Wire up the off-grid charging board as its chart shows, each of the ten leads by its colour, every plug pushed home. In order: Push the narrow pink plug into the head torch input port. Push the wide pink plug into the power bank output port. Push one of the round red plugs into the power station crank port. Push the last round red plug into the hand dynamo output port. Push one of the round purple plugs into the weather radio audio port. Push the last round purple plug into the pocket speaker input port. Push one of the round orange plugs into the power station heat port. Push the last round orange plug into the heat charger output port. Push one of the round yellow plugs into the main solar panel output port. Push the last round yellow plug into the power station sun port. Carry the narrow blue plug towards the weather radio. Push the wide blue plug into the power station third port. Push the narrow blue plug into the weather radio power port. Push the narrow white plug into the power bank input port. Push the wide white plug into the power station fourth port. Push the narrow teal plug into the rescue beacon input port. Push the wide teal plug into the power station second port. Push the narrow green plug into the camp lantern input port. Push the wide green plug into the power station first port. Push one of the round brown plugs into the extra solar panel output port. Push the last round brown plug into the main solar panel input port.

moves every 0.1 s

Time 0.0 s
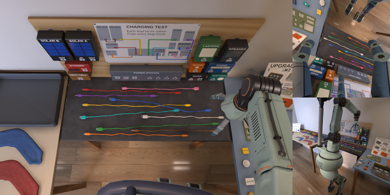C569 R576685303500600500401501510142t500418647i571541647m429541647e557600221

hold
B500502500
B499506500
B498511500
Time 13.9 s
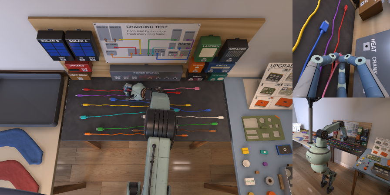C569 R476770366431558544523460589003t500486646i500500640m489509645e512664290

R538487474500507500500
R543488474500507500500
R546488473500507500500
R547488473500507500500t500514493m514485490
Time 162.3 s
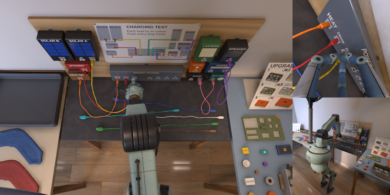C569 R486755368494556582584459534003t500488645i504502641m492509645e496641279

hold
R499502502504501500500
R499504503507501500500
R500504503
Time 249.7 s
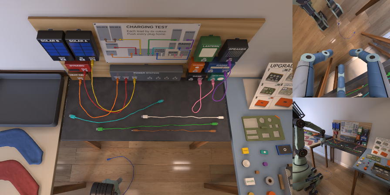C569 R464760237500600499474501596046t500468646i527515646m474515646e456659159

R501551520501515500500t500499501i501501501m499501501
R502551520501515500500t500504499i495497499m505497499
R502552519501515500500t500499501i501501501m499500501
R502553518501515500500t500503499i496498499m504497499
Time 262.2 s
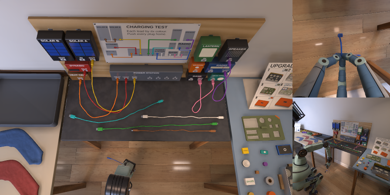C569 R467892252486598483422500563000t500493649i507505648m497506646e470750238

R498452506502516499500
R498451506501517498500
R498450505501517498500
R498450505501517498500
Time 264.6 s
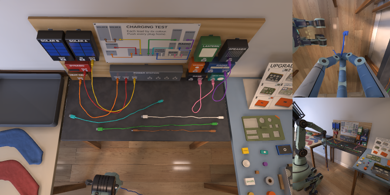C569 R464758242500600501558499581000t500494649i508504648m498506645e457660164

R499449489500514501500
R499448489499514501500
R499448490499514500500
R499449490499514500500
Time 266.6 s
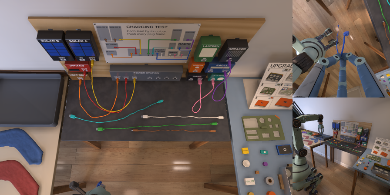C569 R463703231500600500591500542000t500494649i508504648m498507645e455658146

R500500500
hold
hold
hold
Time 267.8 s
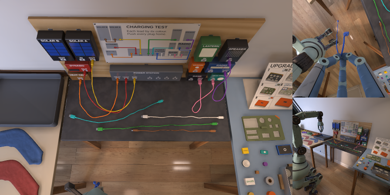C569 R463693230500600500591500542000t500494649i508504648m498507645e455649146

R500475500e500477499
R500478500e500477499
R500480500e500478499
R500481500e500478498
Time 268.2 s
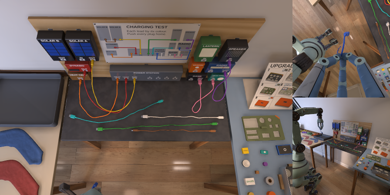C569 R463682230500600500591500542000t500494649i508504648m498507645e455639146

R500480500e500478499
R500481501e500478499
R500480501e500478499
R500479501e500479500
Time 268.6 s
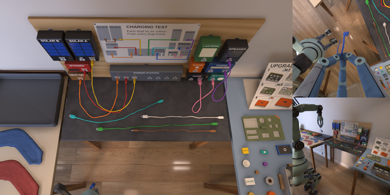C569 R463674231500600500591500542000t500494649i508504648m498507645e455630146

R500479500e500479500
R500480500e500479499
R500480501e500479500
R500479501e500479500
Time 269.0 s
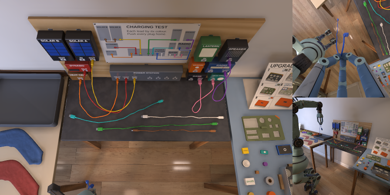C569 R463664231500600500591500542000t500494649i508504648m498507645e455620146

R500478501e500480500
R500479500e500480500
R500479500e500480500
R500479501e500481500
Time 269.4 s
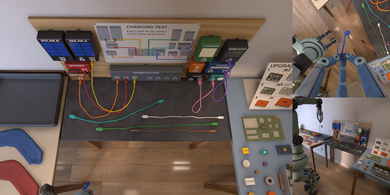C569 R463656231500600500591500542000t500494649i508504648m498507645e455611146

R500480501e500481500
R500480500e500480500
R500481500e500479499
R500484500e500478499
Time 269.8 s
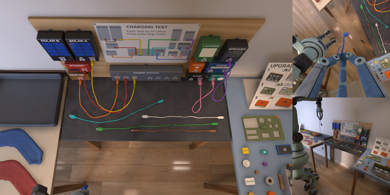C569 R463646231500600500591500542000t500494649i508504648m498507645e455603146

R500488500e500481498
R500493500e500489499
R500499500
hold
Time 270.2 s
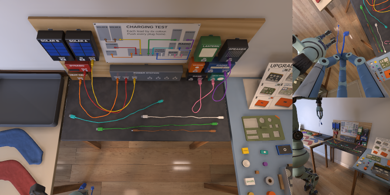C569 R463644231500600500591500542000t500494649i508504648m498507645e455597146

hold
hold
hold
R500499500
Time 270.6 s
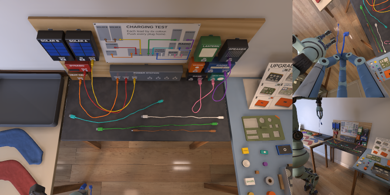C569 R463644231500600500591500542000t500494649i508504648m498507645e455598146

hold
hold
hold
B501499500
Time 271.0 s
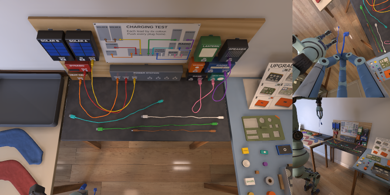C569 R463644231500600500591500542000t500494649i508504648m498507645e455598146

B506496500
B514491500
B523485500
B531479500
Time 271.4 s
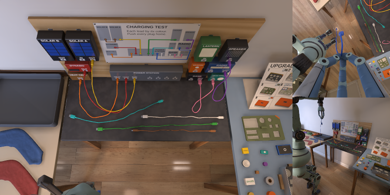C569 R468644237500600500591500542000t500494649i508504648m498507645e459598151

B538473500
B544470500
B548467500
B551466500
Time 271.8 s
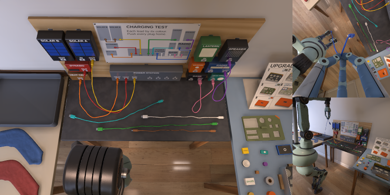C569 R484644256500600500591500542000t500494649i508504648m498507645e474598168

B551465501
B550466501
B548468500
B543470500
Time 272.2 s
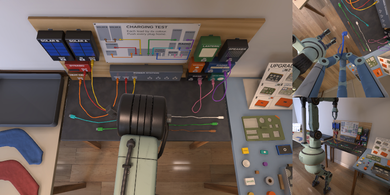C569 R501644276500600500591500542000t500494649i508504648m498507645e491598189

B538474500
B531479500
B523484500
B514490500
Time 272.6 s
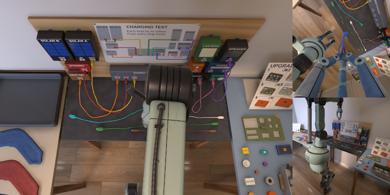C569 R511644288500600500591500542000t500494649i508504648m498507645e502598202

hold
hold
hold
hold
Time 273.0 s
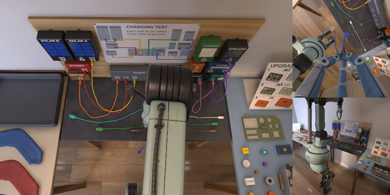C569 R510644288500600500591500542000t500494649i508504648m498507645e503598203

hold
hold
hold
hold
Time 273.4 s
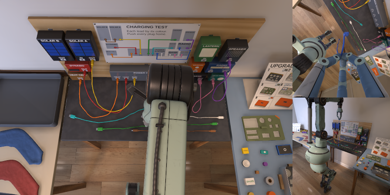C569 R511644288500600500591500542000t500494649i508504648m498507645e503598203

hold
hold
hold
hold
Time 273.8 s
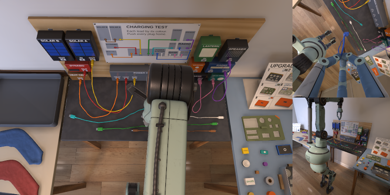C569 R511644288500600500591500542000t500494649i508504648m498507645e503598203

hold
hold
hold
hold
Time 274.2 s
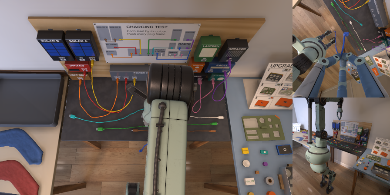C569 R511644288500600500591500542000t500494649i508504648m498507645e503598203

hold
hold
hold
hold
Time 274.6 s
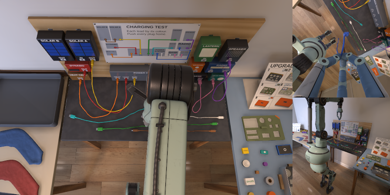C569 R511644288500600500591500542000t500494649i508504648m498507645e503598203

hold
hold
hold
hold
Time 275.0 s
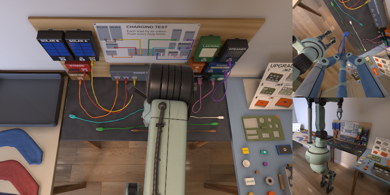C569 R511644288500600500591500542000t500494649i508504648m498507645e503598203

hold
hold
hold
hold
